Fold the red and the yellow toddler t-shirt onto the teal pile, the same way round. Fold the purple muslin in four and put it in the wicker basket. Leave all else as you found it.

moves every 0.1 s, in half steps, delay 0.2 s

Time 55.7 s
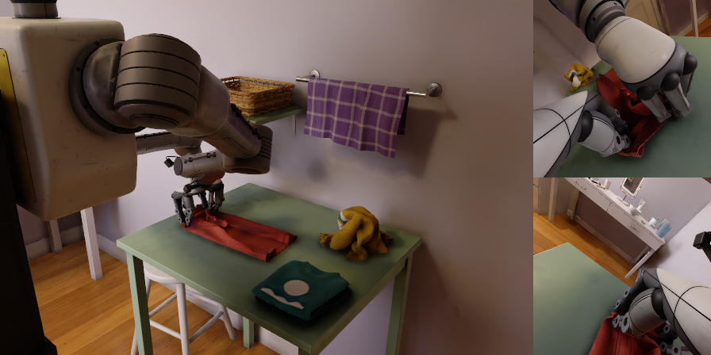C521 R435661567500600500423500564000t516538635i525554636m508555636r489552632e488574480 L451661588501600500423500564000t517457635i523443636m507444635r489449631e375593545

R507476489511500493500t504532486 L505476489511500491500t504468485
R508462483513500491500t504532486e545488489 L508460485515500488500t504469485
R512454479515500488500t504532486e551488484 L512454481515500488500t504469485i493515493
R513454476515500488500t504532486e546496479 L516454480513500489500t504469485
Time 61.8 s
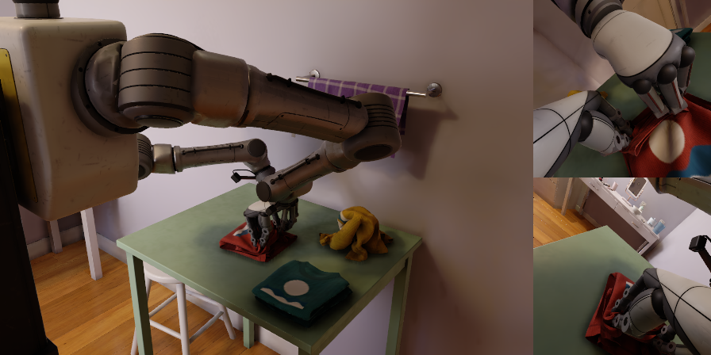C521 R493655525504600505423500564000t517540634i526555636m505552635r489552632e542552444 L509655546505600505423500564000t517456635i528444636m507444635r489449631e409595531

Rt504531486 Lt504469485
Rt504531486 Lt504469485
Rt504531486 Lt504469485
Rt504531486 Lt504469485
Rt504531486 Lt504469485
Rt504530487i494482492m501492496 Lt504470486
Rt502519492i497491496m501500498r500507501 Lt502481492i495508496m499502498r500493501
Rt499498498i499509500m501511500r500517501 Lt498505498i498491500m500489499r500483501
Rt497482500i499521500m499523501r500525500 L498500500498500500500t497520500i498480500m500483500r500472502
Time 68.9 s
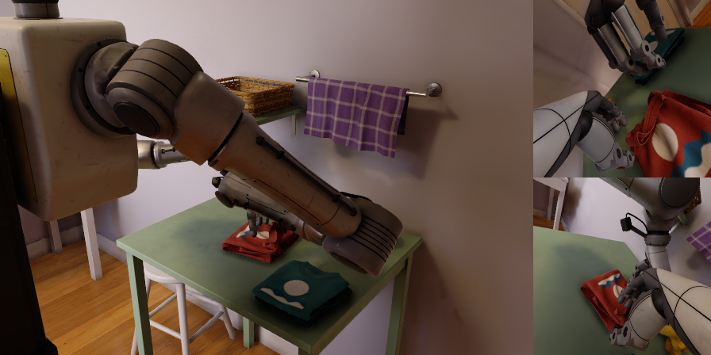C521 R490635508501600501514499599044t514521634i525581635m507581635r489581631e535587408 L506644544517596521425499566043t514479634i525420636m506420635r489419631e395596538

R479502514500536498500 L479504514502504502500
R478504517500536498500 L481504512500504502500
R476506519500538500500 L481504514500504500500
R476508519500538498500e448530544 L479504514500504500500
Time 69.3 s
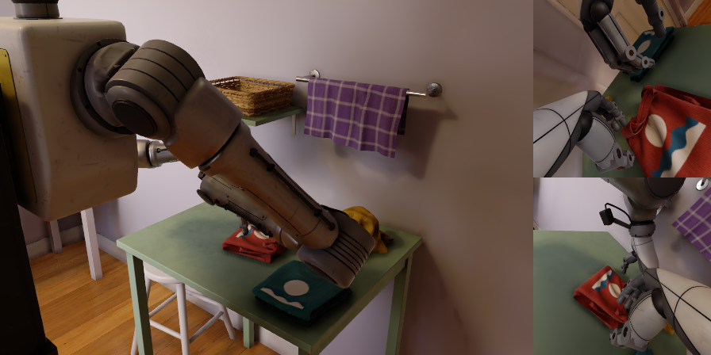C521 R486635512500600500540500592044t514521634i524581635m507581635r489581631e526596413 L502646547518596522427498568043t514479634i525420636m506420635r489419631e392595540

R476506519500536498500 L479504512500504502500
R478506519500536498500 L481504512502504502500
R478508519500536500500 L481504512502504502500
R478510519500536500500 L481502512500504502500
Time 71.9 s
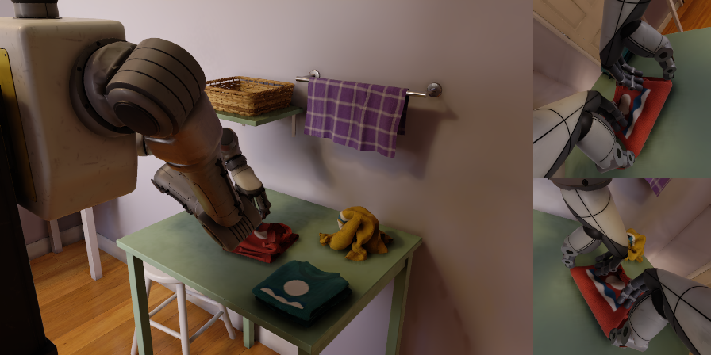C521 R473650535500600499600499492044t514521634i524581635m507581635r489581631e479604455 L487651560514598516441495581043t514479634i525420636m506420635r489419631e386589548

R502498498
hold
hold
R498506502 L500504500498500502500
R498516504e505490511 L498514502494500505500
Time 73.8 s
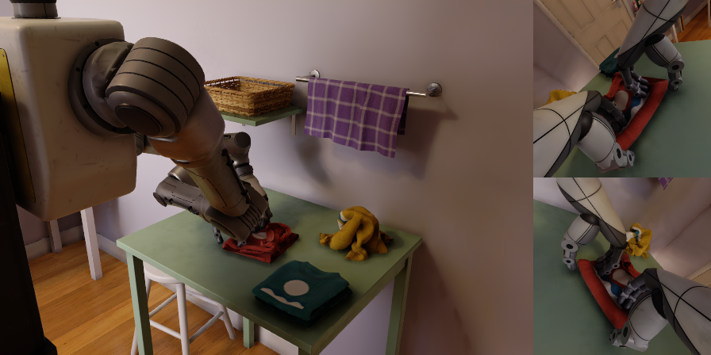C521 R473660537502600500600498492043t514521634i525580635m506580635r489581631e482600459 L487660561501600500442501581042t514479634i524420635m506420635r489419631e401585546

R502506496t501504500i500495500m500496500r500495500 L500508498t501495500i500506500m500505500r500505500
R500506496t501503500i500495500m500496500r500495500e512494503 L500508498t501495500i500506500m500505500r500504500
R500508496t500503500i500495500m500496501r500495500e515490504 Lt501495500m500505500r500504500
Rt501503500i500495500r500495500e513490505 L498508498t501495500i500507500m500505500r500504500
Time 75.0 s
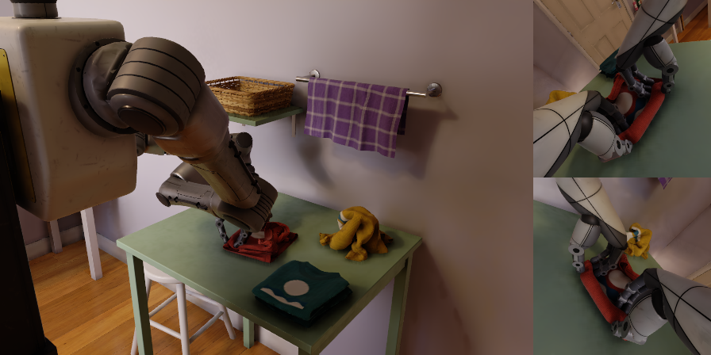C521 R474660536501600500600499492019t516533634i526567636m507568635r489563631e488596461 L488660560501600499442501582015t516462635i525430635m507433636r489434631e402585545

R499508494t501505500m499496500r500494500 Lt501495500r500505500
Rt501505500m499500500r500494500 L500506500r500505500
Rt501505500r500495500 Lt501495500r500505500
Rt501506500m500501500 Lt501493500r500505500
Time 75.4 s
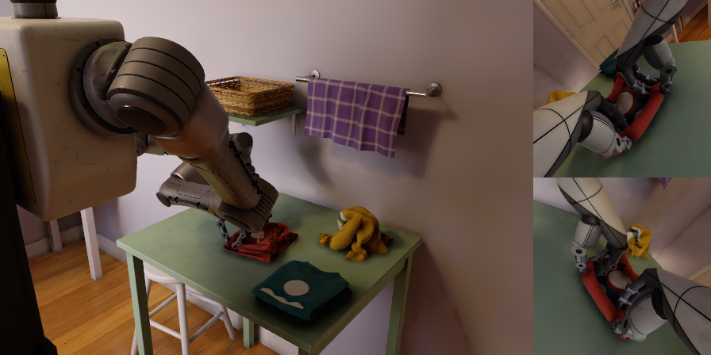C521 R475660536501600500600499492014t516536634i525567636m507565635r489556632e488596460 L488660560501600500442501582010t517458635i525430635m507433635r489440631e402585545

Rt501506500 Lt501490497i499503500m500503499r500494500
Rt501507499 Lt502479491i499510498m500507498r500493500
R499508494t501508499 Lt504469485i498516495m499511496r500495500
Rt501508499 Lt504470485i498517494
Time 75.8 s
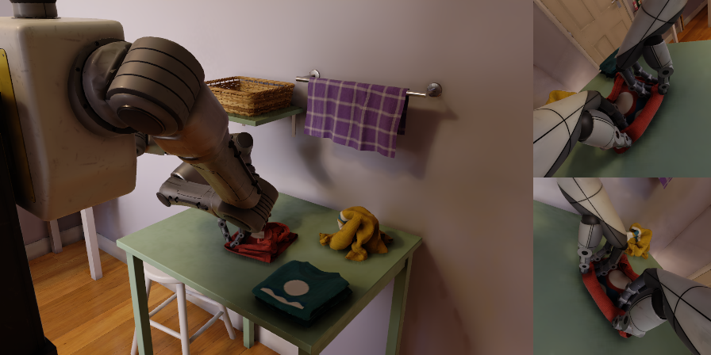C521 R475660536501600500600499492011t517539635i525567636m506566635r489552632e488596460 L488660560501600500442501582008t517456636i525430635m507432636r489445631e403585545

Rt501506499 Lt503470485
Rt501511496i499493498m500497499r500509500 Lt503471485
Rt503522491i498487496m500494498 Lt503471485
Rt504531485i498482493m500491497r500507500 Lt503471486
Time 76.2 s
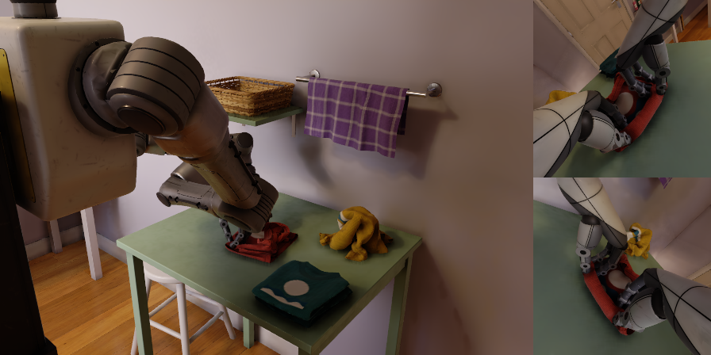C521 R474660536501600500600499492008t517543636i525567636m506566635r489552632e488596460 L489660560501600500442501582004t518452634i525432635m506433635r489438631e403585545

Rt503529486 Lt503471486
Rt503528486 Lt503471486
Rt503528486 Lt503471486i498515495
Rt503528486 Lt503471486
Rt503528486 Lt503471486
Rt503528486 Lt503471486
Rt503528486 Lt503471486
Rt503528486 Lt503471486
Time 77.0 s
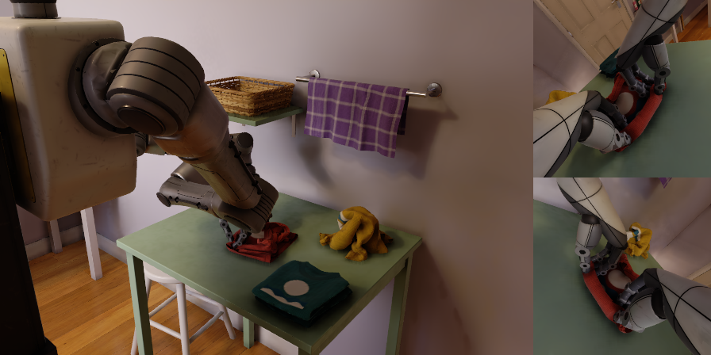C521 R475660536501600500600499492002t518547634i526565635m507566635r489560631e488596460 L489660560501600500442501582004t518452634i525432635m506433635r489439631e403585545

Rt503528486 Lt503471486
Rt503528486 Lt503471486
Rt503528486 Lt503471486
Rt503528486 Lt503471486
Rt503528486 Lt503471486
Rt503528486 Lt503471486
Rt503528486 Lt503471486
Rt503528486 Lt503471486
Rt503528486 Lt503471486
Rt503528486 Lt503471486
Rt503528486 Lt503471486
Rt503528486 Lt503471486
Rt503528486 Lt503471486
Rt503528486 Lt503471486
Rt503528486 Lt503471486
Rt503528486 Lt503471486
Rt503528486 Lt503471486
Rt503528486 Lt503471486
Rt503528486 Lt503471486
Rt503528486 Lt503471486
Rt503528486 L498506498t503471486
R503502492502498500500t503528486 L500502496504498500500t503471486
R506496485508496495500t503528486 L503496490508494495500t503471486
R513486474511492491500t503528486 L508484481513492491500t503471486
R520472464513490489500t503528486 L513472470517490486500t503471486
R526462459513490489500t503528486e554500464 L516462466515490486500t503471486
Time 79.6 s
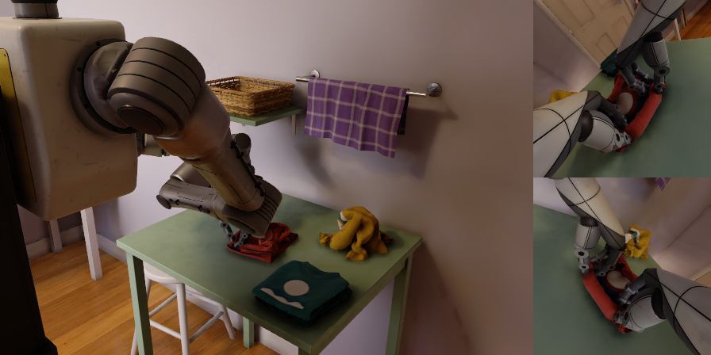C521 R476659534504600504600497494002t518547634i526565635m507566635r489560631e490597458 L489659559503600503440500580004t518453634i525432635m506433635r489439631e400586545

R526460461511490491500t503528486 L516458464511490489500t503471486
R528460463507488493500t503528486 L516458466507488493500t503471486
R528460465502486496500t503528486 L517460468502486496500t503471486
R529460467498486496500t503528486 L517460470498486496500t503471486
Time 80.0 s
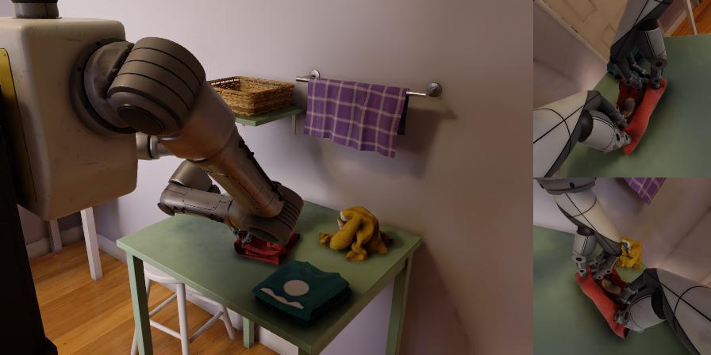C521 R481652527510599513599489501002t518548634i526565635m507566635r489560632e500598451 L493652553511599513434497575004t518452634i525432635m506433635r489439631e391590545

R529460467498486498500t503528486e554478476 L515460472498486498500t503471486
R529460467498486498500t503528486 L515460472500486498500t503471486
R531458466498488498500t503528486 L517460470500488498500t503471486
R531458468498488498500t503528486 L517460470498488498500t503471486
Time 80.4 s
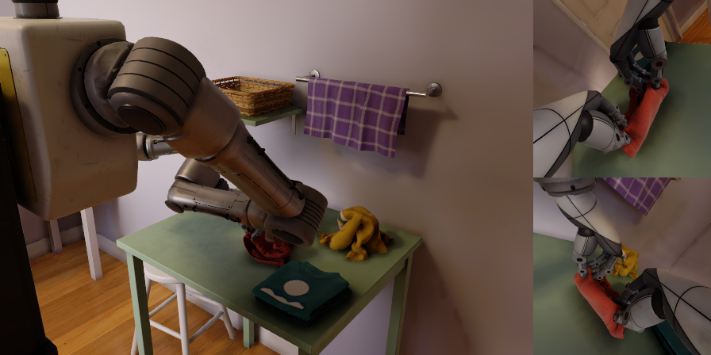C521 R487643520511598514599487512002t518548634i526565635m507566635r489560632e511595444 L496643547511598513426499568004t518452634i525432635m506433635r489439631e389592544

R531460468498488498500t503528486 L517458472498488498500t503471486
R531460470498486498500t503528486 L517458474498486498500t503471486
R531458472496484498500t503528486e549464474 L515458476498484498500t503471486
R531458474496484500500t503528486e551458474 L515458476496482500500t503471486
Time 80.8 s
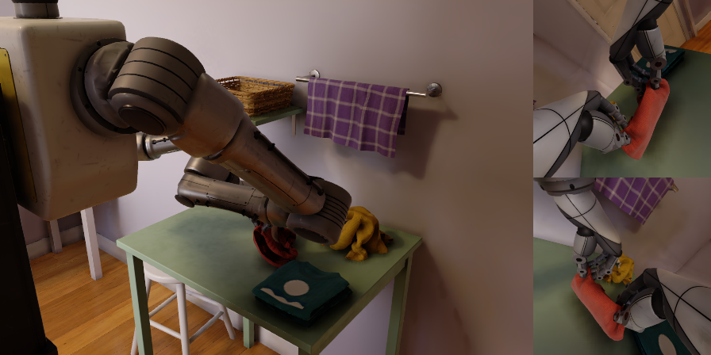C521 R494635514511598513597486521002t518548634i526565635m507566635r489560632e521591438 L500635542511598513421501561003t518452634i526432635m506433635r489439631e390593543

R532458476496484500500t503527486 L515458476496482500500t503471486
R532456476496482500500t503527487 L515456476496482500500t503471486
R534456476494482501500t503527487 L513456476496482500500t503471486
R534456478494482501500t503527487 L513456476496482500500t503471486
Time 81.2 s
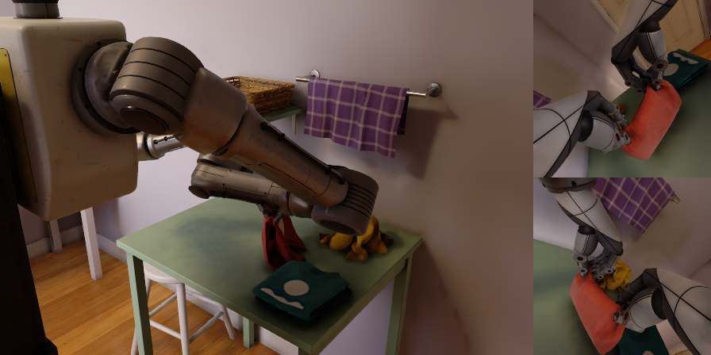C521 R500627509510599512594487532001t518548634i526565635m507566635r489560632e532583431 L503627537510599512414502551003t518452634i526432635m506433636r489439631e393593541

R534458478494482501500t503527487e542448465 L516458478496482500500t503471486
R536460478496482500500t503527487e542446459 L516460478496482500500t503471486
R538462478496480500500t503527487e541446453 L517460476494482501500t503471486
R540464476494480501500t503527487e539446449 L517464474494480501500t503471486
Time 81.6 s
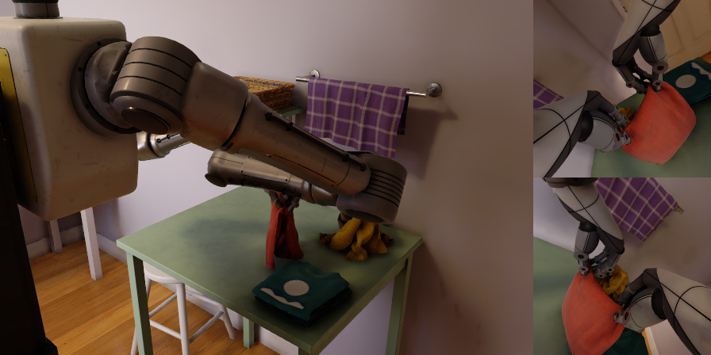C521 R508617504507599509588489546001t518548634i526565635m507566635r489560632e541573424 L507617532507599510407503537003t518452634i526432635m506433636r489439631e397593539

R542468475494478503500t503527487e532444444 L519468472496478500500t503471486
R544472477494476503500t503527487e531442436 L519474472496476502500t503471486
R544476477496476502500t503527487e527440435 L521476470496474502500t503472486
R546478479496476502500t503527487 L521478470496474502500t503472486e535490488
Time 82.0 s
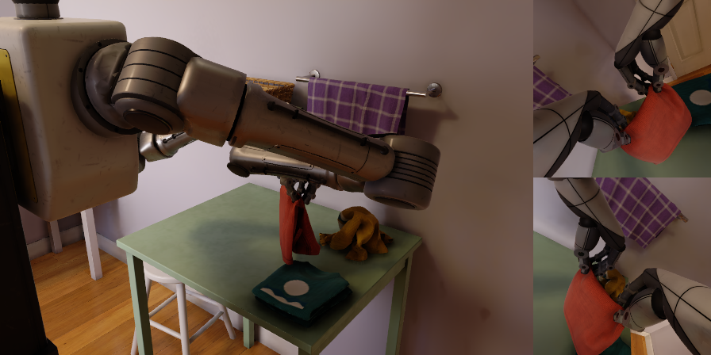C521 R516611499505600507581492558001t518548634i526565635m507566635r489560632e549562412 L511611527506600507403504525003t518452634i526432635m506433636r489439631e403594536

R548478481496474502500t503527487 L523478471496476500500t503472486e530478503
R546480481496474502500t503527487 L521480472496476500500t503472486e531474507
R546482483496476502500t503527487 L519484472496474502500t503472486e531474507
R543486485496476502500t503527487 L519486474496474502500t503472486e531472505
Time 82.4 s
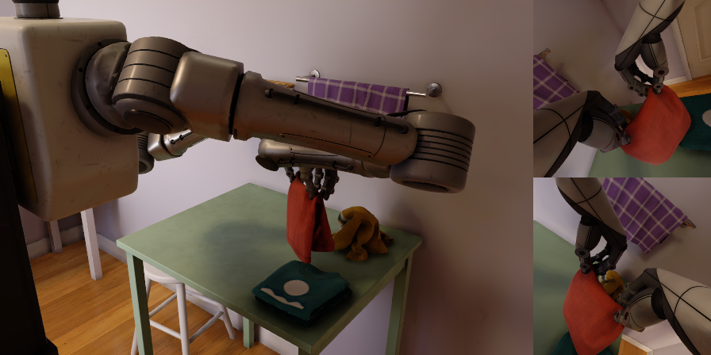C521 R528606494502600504567496574001t518548634i526565635m507566635r489560632e554549398 L517606520503600504400502504003t518451634i526432635m506433636r489439631e411592534

R539488488496474502500t503527487 L519490476496476500500t503472486e529474505
R539492488496474500500t503527487 L517494476496476500500t503472486e528474503
R541496487498476500500t503527487 L517496474496474500500t503472486e530474501
R539498488500476500500t503527487 L519496472498474500500t503472486e534474498
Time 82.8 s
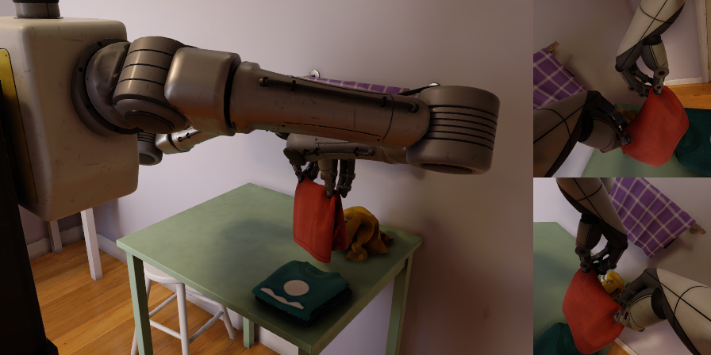C521 R537603491500600501552499586001t518548634i526565635m507566635r489560632e555538387 L521604514500600501401501485003t518451634i526432635m506433636r489439631e417587535

R537498490500474500500t503527487 L517498472500474500500t503472486e534476494
R531498493500476500500t503527487 L514498478502478500500t503472486e529484489
R524496495500482500500t503527487 L510496483500482498500t503472486
R514496498500486500500t503527487 L505498489500486498500t503472486
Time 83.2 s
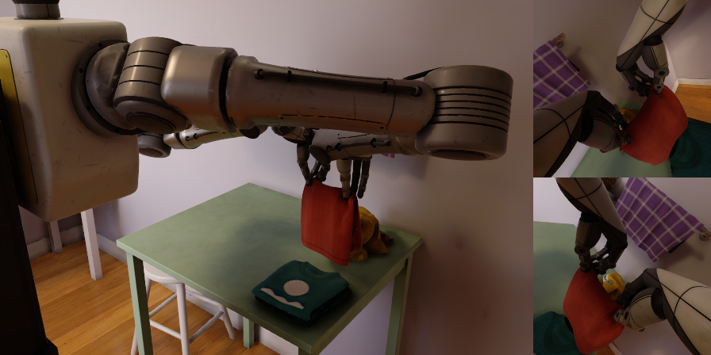C521 R546603489500600500535500594001t518548634i526565635m507566635r489560632e555531381 L526603509500600500406500466003t518451634i526432635m506433636r489439631e423582534

R506496501502490500500t503527487 L501498494500488500500t503472486
R502498500502494500500t503527487 L500498496t503472486
Rt503527487 Lt503472486
Rt503527487 Lt503472486
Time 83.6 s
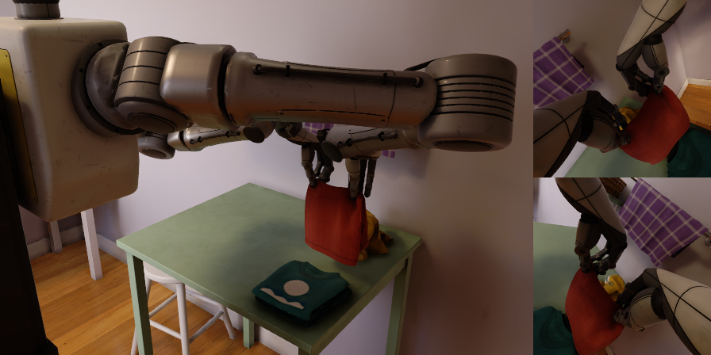C521 R549603489500600500526500597001t518548634i526565635m507566635r489560632e554528379 L527603507500600500409500458003t518451634i526432635m506433636r489439631e427581531

Rt503527486 Lt503472486
Rt503527486 Lt503472486
Rt503527487 Lt503472486
R494498501t503527487 L496498500t503472486
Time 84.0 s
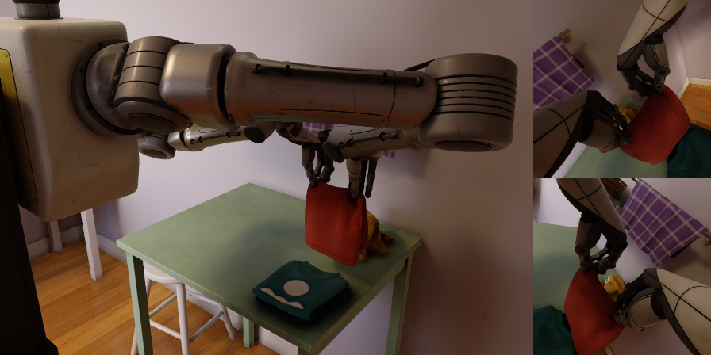C521 R550603488500600501525499597001t518548634i526565635m507566635r489560632e554528379 L528603507500600500410500457003t518451634i526432635m506433636r489439631e427581531

R492498501t503527487 L494498503t503472486
Rt503527486 Lt503472486
Rt503527486 Lt503472486
Rt503527486 Lt503472486
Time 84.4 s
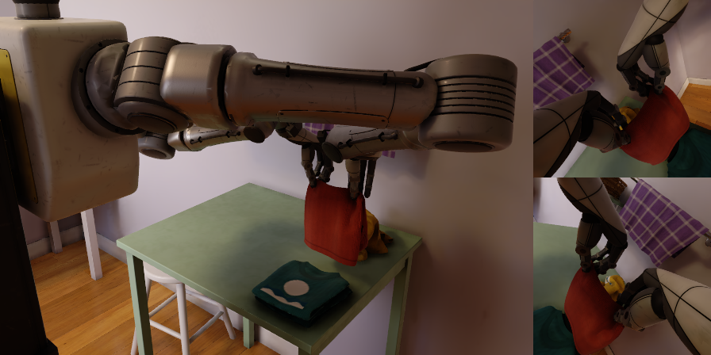C521 R549603489500600501525499597001t518548634i526565635m507566635r489560632e554528379 L527603507500600500410500457003t518451634i526432635m506433636r489439631e427581531

Rt503527487 Lt503472486
Rt503527487 Lt503472486
Rt503527487 Lt503472486
Rt503527486 Lt503472486
Rt503527486 Lt503472486
R496500498t503527486 L496500498t503472486
R494506497t503527487 L494506497t503472486
R491514493t503527487 L491514491t503472486
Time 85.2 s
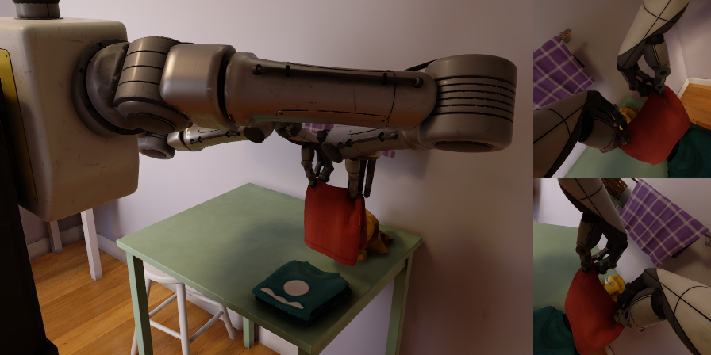C521 R549603489500600501525499597001t518548634i526565635m507566635r489560632e554528379 L527603507500600500410500457003t518451634i526432635m506433636r489439631e427581531

R487524487t503527487 L487524487t503472486
R482532482t503527486 L482532484t503472486
R480534480t503527486 L480534480t503472486
R480532480t503527486 L482534480t503472486
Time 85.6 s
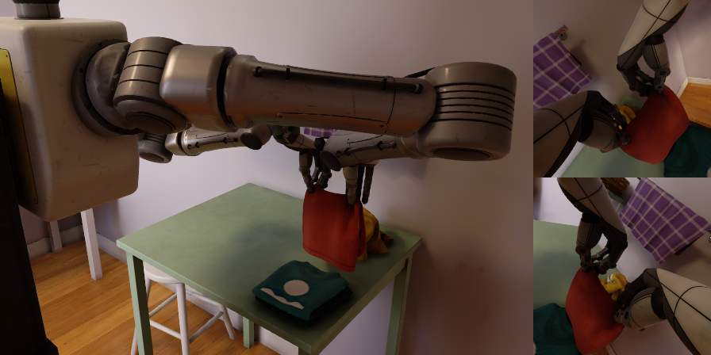C521 R548608487500600501525499597001t518548634i526565635m507566635r489560632e554530378 L526608505500600500410500457003t518451634i526432635m506433636r489439631e426584530

R482532480t503527487 L482532480t503472486
R482532480498500500500t503527487 L480532480t503472486
R479532478t503527487 L479532478t503472486
R479530478t503527486 L479530478t503472486e487514493
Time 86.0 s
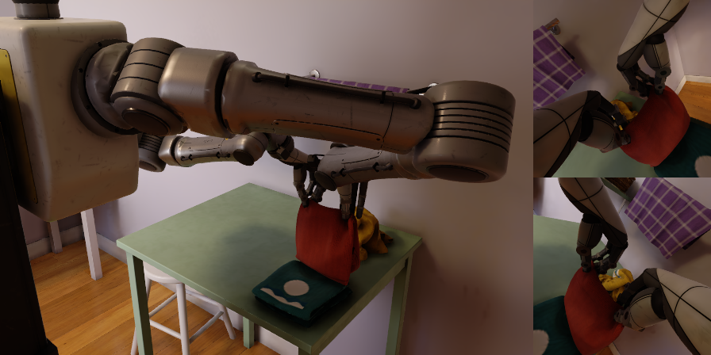C521 R544615482500600501525499597001t518548634i526565635m507566635r489560632e553535375 L522615501500600500410500457003t518451634i526432635m506433636r489439631e422589528

R479530476t503527486 L479530476t503472486
R479530476t503527486 L477530476t503472486
R477530476t503527487 L477530476t503472486
R477530476t503527487 L479528478t503472486
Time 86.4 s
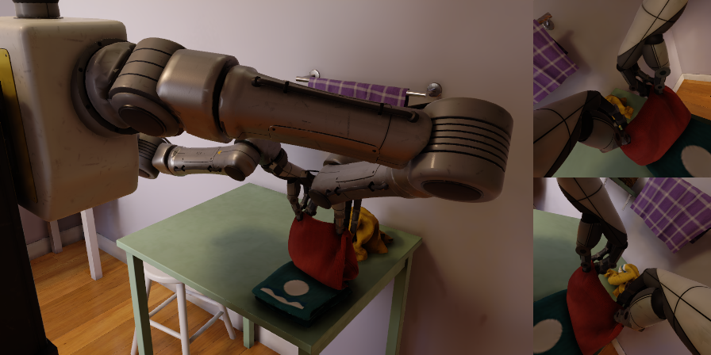C521 R540622478500600500526500597001t518548634i526565635m507566635r489560632e552540372 L518622496500600500410500457003t518451634i526432635m506433636r489439631e419593526

R477530476t503527487 L477530476t503472486
R477528476t503527486 L477530476t503472486
R477528478t503527486 L479530476t503472486
R479530478t503527487 L479528476t503472486
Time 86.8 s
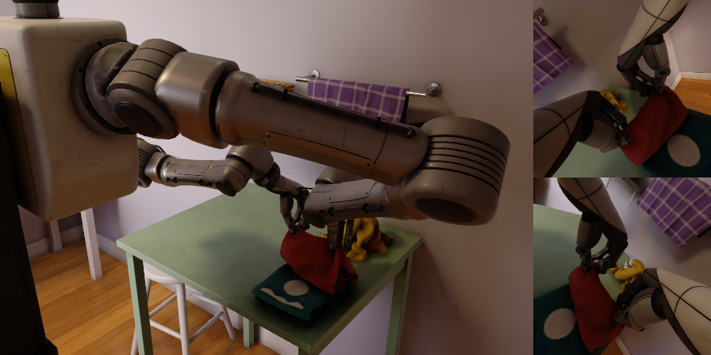C521 R536629473500600500525500597001t518548634i526565635m507566635r489560632e550545369 L514629491500600500410500457003t518451634i526432635m506433636r489439631e415597523

R479530476t503527487 L477528476t503472486
R479528476t503527487e491516487 L477528476t503472486e489512491
R477528476t503527486e491518487 L477530476t503472486
R477530476t503527486e489522487 L477530478t503472486
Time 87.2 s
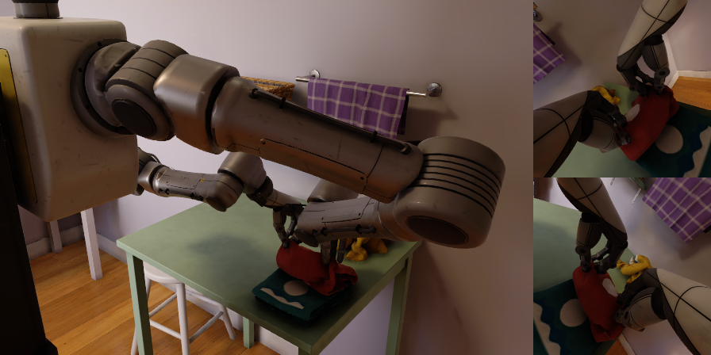C521 R532636468500600500526500597001t518548634i526565635m507566635r489560632e547550365 L510635486500600500410500457003t518451634i526432635m506433636r489439631e412601520

R477530474t503527487e488520485 L479528478t503472486
R477528474t503527487 L477528474t503472486
R477526474t503527487 L477526474t503472486
R477524476t503527486 L477526474t503472486
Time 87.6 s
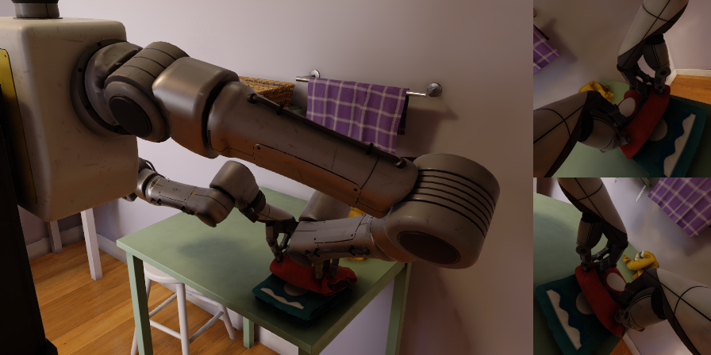C521 R528641463500600500525500597001t518548634i526565635m507566635r489560632e545554362 L506641482500600501410500457003t518451634i526432635m506433636r489439631e409604518

R479522478t503527486 L479522478t503472486
R482518480t503527487 L482518480t503472486
R486512485t503527487 L486512483t503472486
R489508489t503527487 L489506489t503472486
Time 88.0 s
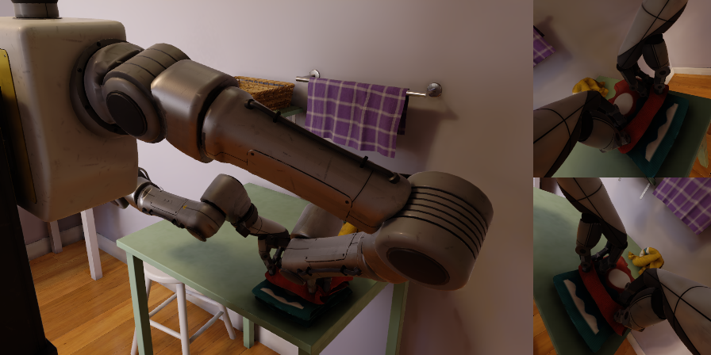C521 R524647458500600500526500597001t518548634i526565635m507566635r489560632e542558358 L502647477500600501410500457003t518451634i526432635m506433636r489439631e405608514

Rt503527487 Lt503472486
Rt503527486 Lt503472486
Rt503527486 Lt503472486
Rt503527487 Lt503472486
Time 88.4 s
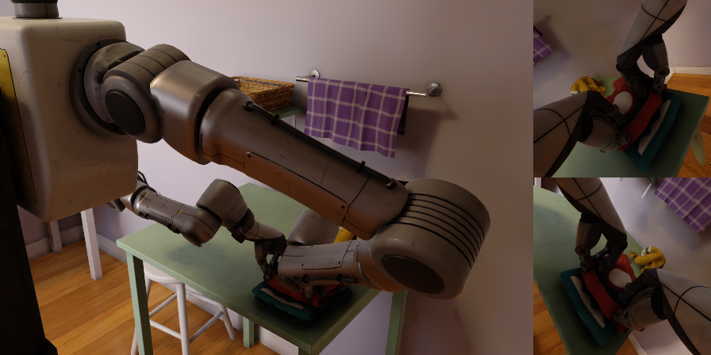C521 R522649456500600500525500597001t518548634i526565635m507566635r489560632e540559357 L500649474500600501410500457003t518451634i526432635m506433636r489439631e404609513

Rt503527487 Lt503472486
Rt503527487 Lt503472486
Rt503527487 Lt503472486
Rt503527487 Lt503472486
Rt503527487 Lt503472486
Rt503527486 Lt503472486
Rt503527486 Lt503472486
Rt503527487 Lt503472486
Rt503527487 Lt503472486
Rt503527487 Lt503472486
Rt503527487 Lt503472486
Rt503527487 Lt503472486
Rt503527487 Lt503472486
Rt503527486 Lt503472486
Rt503527486 Lt503472486
Rt503527487 Lt503472486
Rt503527487 Lt503472486
Rt503527487 Lt503472486
Rt503527487 Lt503472486
Rt503527487 Lt503472486
Rt503527487 Lt503472486
Rt503527486 Lt503472486
Rt503527486 Lt503472486
Rt503527487 Lt503472486
Rt503527487 Lt503472486
Rt503527487 Lt503472486
Rt503527487 Lt503472486
Rt503527487 Lt503472486
Rt503527486 Lt503472486
Rt503527486 Lt503472486
Rt503527487 Lt503472486
Rt503527487 Lt503472486
Rt503527487 Lt503472486
Rt503527487 Lt503472486
Rt503527487 Lt503472486
Rt503527486 Lt503472486
Rt503527486 Lt503472486
Rt503527487 Lt503472486
Rt503527487 Lt503472486
Rt503527487 Lt503472486
Rt503527487 Lt503472486
Rt503527487 Lt503472486
Rt503527486 Lt503472486
Rt503527486 Lt503472486
Rt503527487 Lt503472486
Rt503527487 Lt503472486
Rt503527487 Lt503472486
Rt503527487 Lt503472486
Rt503527487 Lt503472486
Rt503527486 Lt503472486
Rt503527486 Lt503472486
Rt503527487 Lt503472486
Rt503527487 Lt503472486
Rt503527487 Lt503472486
Rt503527487 Lt503472486
Rt503527487 Lt503472486
Rt503527486 Lt503472486
Rt503527486 Lt503472486
Rt503527487 Lt503472486
Rt503527487 Lt503472486
Rt503527487 Lt503472486
Rt503527487 Lt503472486
R496500496t503527487 L496500498t503472486
R491502495t503527486 L493502495t503472486
R489504491t503527486 L489504491t503472486
R482506486t503527487 L482506486t503472486
R480508482t503527487 L480508484t503472486e494504497
R480510484t503527487 L482508484t503472486
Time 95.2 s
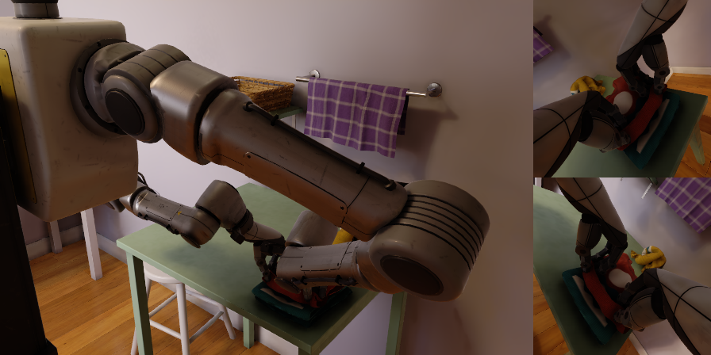C521 R521649455500600500526500597001t518548634i526565635m507566635r489560632e540560356 L499649473500600500410500457003t518451634i526432635m506433636r489439631e403609512

R484510486t503527487 L485510488t503472486
R487512487t503527486 L487512489t503472486
R489512489t503527486m499491497 L489512491t503472486
Rt503527486 Lt503472486
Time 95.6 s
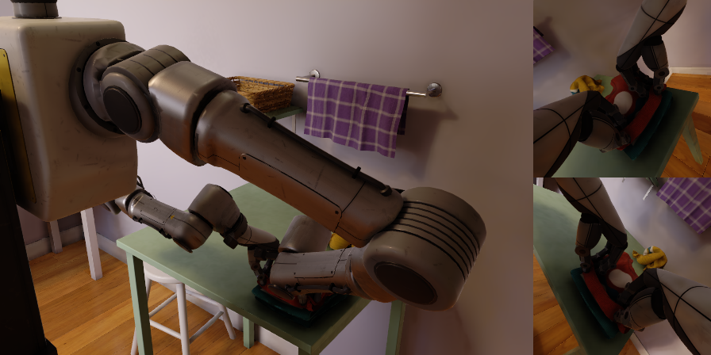C521 R518650453500600501525499597001t518549634i526565635m507566635r489560632e538561354 L496650471501600501410501457003t518451634i525432635m506432636r489439631e402610512

Rt503527486 Lt503472486
Rt503527486 Lt503472486
Rt503527486 Lt503471486
R504510504t503528486 Lt503471486
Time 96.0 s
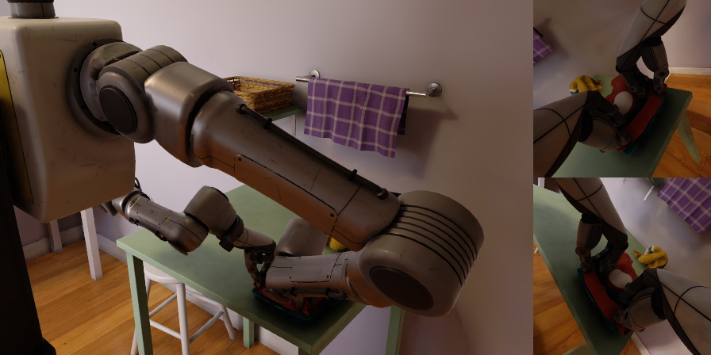C521 R516650451500600501525499597000t518548634i526565635m506565634r489560632e537561353 L495650468501600501409501458002t518452634i526432635m506433635r489439631e401611511

Rt503528486 Lt503471486
Rt503526488i497485495m500494498 Lt503473487r500499500
R504508504t500512494i498494497m500500499r500506500 L501508508t501488493i498506497m500503498r500494500
R504504504t497489500i499507500m500510501r500508500 L501506508t497511499i499495500m500493500r500487500
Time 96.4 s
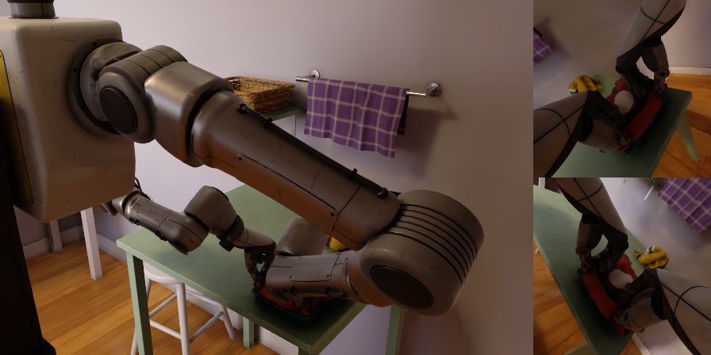C521 R516650451500600500525500597000t518547634i526564635m506564634r489560632e538561353 L495650468501600500409501458002t518452634i526433635m506434635r489439631e401611511

R504502502t496478501i499514501m500515502r500513500 L499504506t496522500i500489501m500488500r500484500
R502500502t496475500i500516501m500515502 L498500504t496525500i500487501m500486501r500490500
R498496500t497479500i500515502m501513502r500510500 L496498502t497519500i500487502m500487502r500494500
R498496500t499493500i500512501m501511502r500507500 L498496502t499507500i500489501m501490502
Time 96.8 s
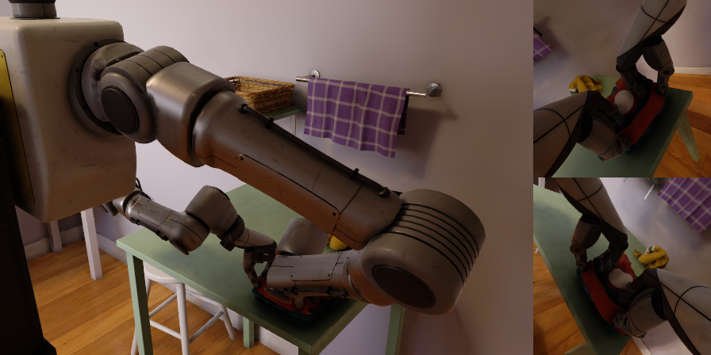C521 R517650451500600500525500597015t516538634i525568634m506569634r489569631e538561353 L495650469500600500410500457015t517462634i525431634m506430634r489427631e401611511

R498494502t500500501i500509500 L498496502t500500501
R498494502t500503500i500506500m500505501 L498494500t500498500
R498494500i500502501 L498494500m500498501
R498492498i500499501m500501501 L496494500i500500501m500499501
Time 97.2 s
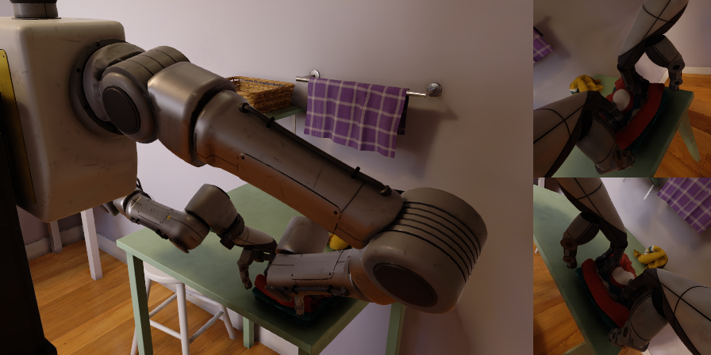C521 R517650451500600500525500597045t514521634i524582635m507582635r489579632e538560352 L495650469500600500410500457044t514479634i525418635m507418635r489421631e401611511

Ri501498500m500499500 L494494501i500502500m500501500
R498496498i500496499m500498500 Li500504500
R500496498i500495499m500497499 L496498500m499503499
Rm500497500 Li500503500m499503500
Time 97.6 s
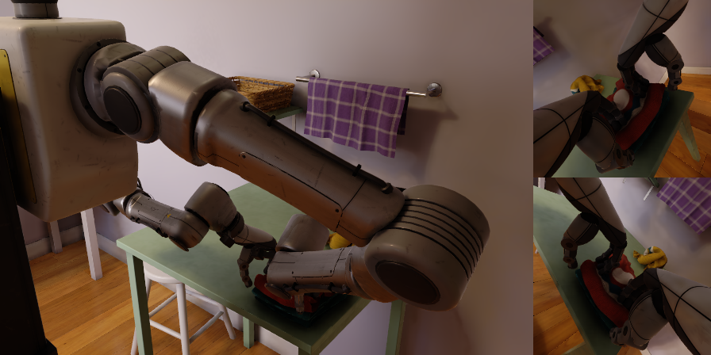C521 R517649451500600500525500597045t514523634i525584636m507583636r489579632e538559352 L494648469500600500410500457044t514477634i525417636m507417636r489421631e401611511

Ri500498500m500497500 Lm500503500
hold
hold
R498484498 L498484500
R498468498 L496466500
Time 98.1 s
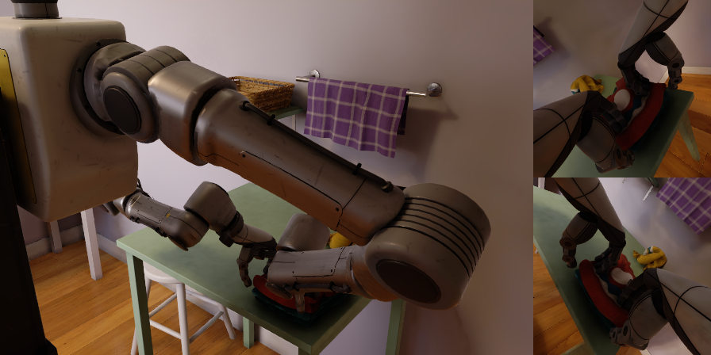C521 R517648450500600500525500597040t514523634i525579635m507579636r489579632e538559352 L494648469500600500410500457040t514477634i525421636m507421636r489421631e401611511

R500448500500504500500e514462500 L496446502500496500500e519490504
R502436502500508500500e514454500 L495436507500492500500e523490504
R509432505500512500500e512454501 L494432517500488500500e520490502
R515434508500516500500e512458503 L491434527500484500500e516492500
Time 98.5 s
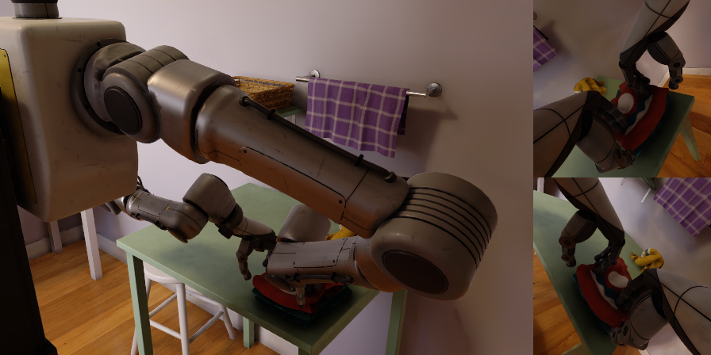C521 R517642450500600500526500596040t514523634i525579635m507579636r489579632e539554351 L494642469500600500410500456039t514477634i525422636m507421636r489421631e402610512

R517436510500516500500 L492436535500482500500e516492502
R520440514500516500500 L492440539502484500500
R520444516500516498500 L492446539502486502500
R518450518500514498500e519460522 L494450537502486502500
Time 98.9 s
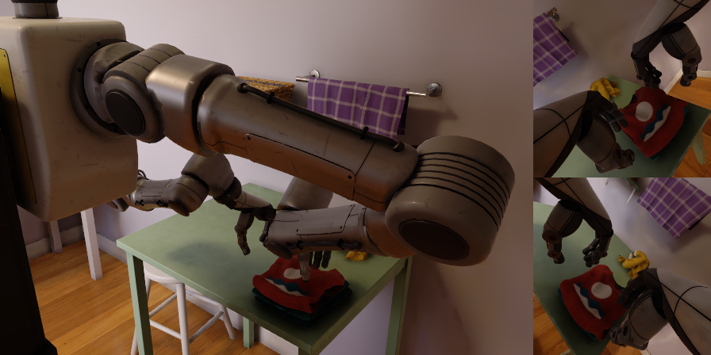C521 R520628452500600500536500593040t514523634i525579635m507579636r489579632e542545352 L493628475500600500415500447039t514477634i525422636m507421636r489421631e405608512

R516456518500512500500e531426545 L498456534500486500500
R516462518500512500500e534410557 L500462532500488500500
R516466518500510500500e526416555 L499468530500490500500e511492505
R518466518500510500500e519428546 L499468530502490500500e515488508
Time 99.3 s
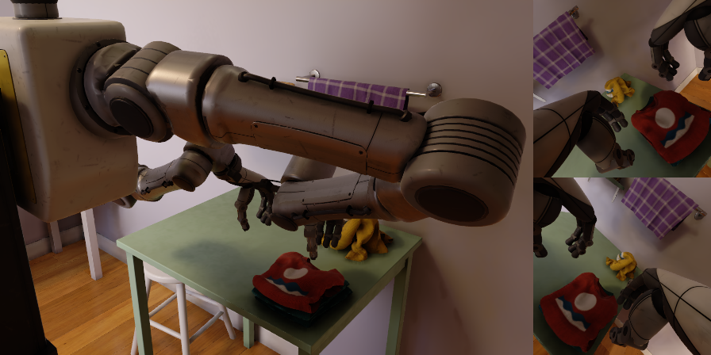C521 R525618455500600500546500589040t514523634i525579635m507579636r489579632e546535357 L492617483500600500421500438039t514477634i525422636m507421636r489421631e408607514

R518466518500510500500e512442539 L502468532502488500500e519476526
R518468518500510500500e507458531 L504468532500490500500e528446567
R514474519498508500500 L503474526500494500500e532412605
R508482515498506500500 L500482522500494500500e530402603
